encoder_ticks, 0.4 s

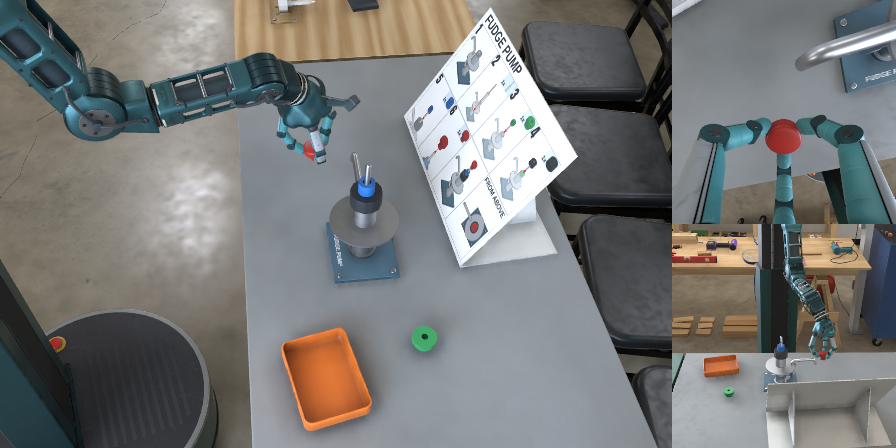R joints 3 15 81 24 -52 140, 565 9 897, 17 -2 -99, -87 -47 -14, 34, tips 0 -26 151, 21 12 150, -22 13 151. Torso joints 811. Base. Camera 232 -889 1817, 25 59 -77, 93 -37 2
2081,2217,2964,2318,1451,3640,34,0,-26,151,21,12,150,-22,13,151,811,0,0,2048

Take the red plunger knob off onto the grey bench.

2049,2353,2642,2355,1521,3591,19,0,3,135,-12,-6,127,11,-7,127,811,0,0,2048
